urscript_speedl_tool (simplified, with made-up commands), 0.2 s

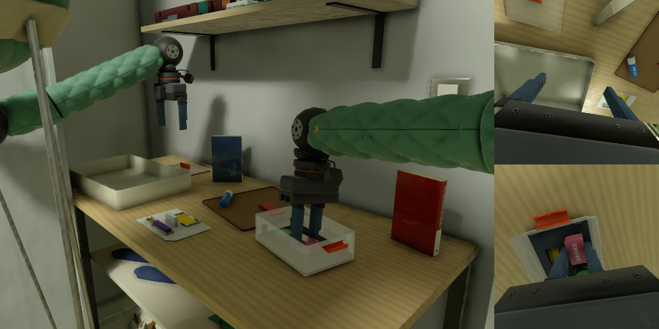R 109 314 636, -9 98 -16, -86 -15 -48, 30. L -229 152 1089, 0 100 0, 68 0 -74, 110. Camera 1097, 0 25 97, 100 1 0

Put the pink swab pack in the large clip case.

right: speedl(in_tool([-0.007, -0.005, 0.022, 0.00, 0.00, 0.00]), a=5)
right: rq_move(195)
left: speedl(in_tool([0.000, 0.000, 0.000, 0.00, 0.00, 0.00]), a=5)
left: rq_move(0)
